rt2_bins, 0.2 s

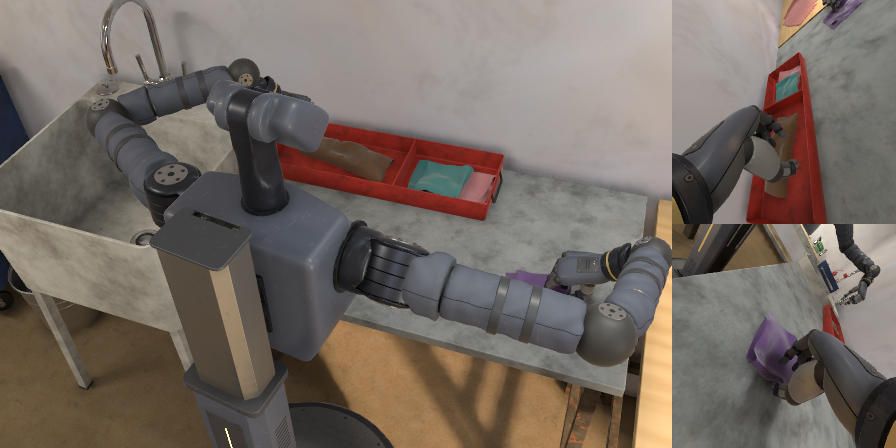R 401 -451 19, 21 21 -95, -26 95 15, 17, tips 15 24 124, 15 69 125, 7 43 74, -10 40 66, -21 39 59. L 497 212 152, 12 -4 -99, -46 89 -9, 24, tips 15 -20 124, 15 -74 125, 6 -43 74, -10 -40 66, -21 -39 59. Base. Camera -631 -555 1141, 62 38 -68, 48 -88 -6

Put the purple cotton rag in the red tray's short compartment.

0 128 129 127 119 126 128 206 128 128 128 128 128 128 128 128 128 128 128 128 128 128 128 128 128 128 128 128 128 191 128 128 128 128 128 128 128 128 128 128 128 128 128 128 128 128 128 128
